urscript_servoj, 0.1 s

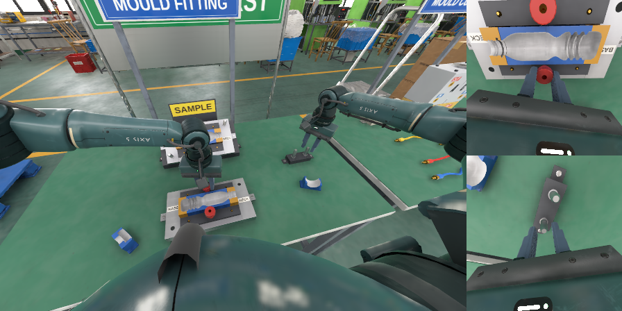R joints 83 65 -92 83 -92 80 78, 488 -429 69, 2 0 -100, 86 51 1, 28. L joints 95 13 -109 99 -87 72 -110, 404 -2 65, 0 0 -100, 24 97 -1, 27. Torso joints 417. Base. Head -14 46. Camera 108 -19 497, 68 -17 -72, -24 -97 0
servoj([1.4458, 1.1375, -1.6043, 1.4515, -1.6125, 1.4028, 1.3536]) # right
rq_move(191) # right
servoj([1.6655, 0.2299, -1.8962, 1.7194, -1.5181, 1.2532, -1.9231]) # left
rq_move(193) # left
set_torso([0.417])
set_base([0.000, 0.000, 0.0000])
set_head([-0.2417, 0.7982])

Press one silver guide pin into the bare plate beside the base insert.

servoj([1.4135, 1.1359, -1.6116, 1.4452, -1.6209, 1.3652, 1.3506]) # right
servoj([1.6655, 0.2299, -1.8961, 1.7191, -1.5168, 1.2529, -1.9124]) # left
rq_move(218) # left
set_base([0.000, 0.000, -0.0002])
